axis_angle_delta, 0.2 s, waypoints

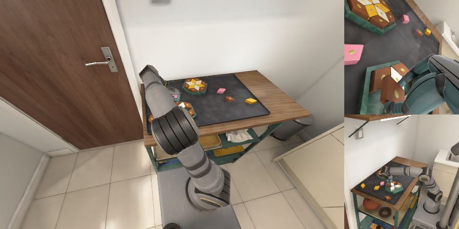R 473 49 69, 0 0 -100, 1 -100 0, 18, tips 13 17 104, 12 59 105, 6 37 56. Base. Camera 15 145 528, 62 -12 -77, -19 -98 0

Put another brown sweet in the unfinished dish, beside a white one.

position: -0.6 2.2 -0.7; rotation: -0.02 0.18 0.98 2.3; gripper: 0.3; thumb: 0.0 0.4 -0.1; index: 0.1 -0.4 -0.1; middle: 0.0 0.0 0.0
base: 0.0 0.0 0.0
